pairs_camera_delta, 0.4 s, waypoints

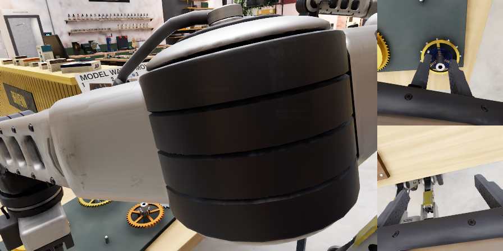R 393 -191 848, 7 93 36, 69 -30 66, 110. L -189 212 365, 7 93 36, 60 25 -76, 30. Base. Camera 363, -7 -93 -36

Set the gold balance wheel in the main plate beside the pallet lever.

R: position x=+0 y=+0 z=+0 | L: position x=-1 y=-6 z=-2 rotation rx=+0.3 ry=+0.1 rz=-0.3 grip=-30
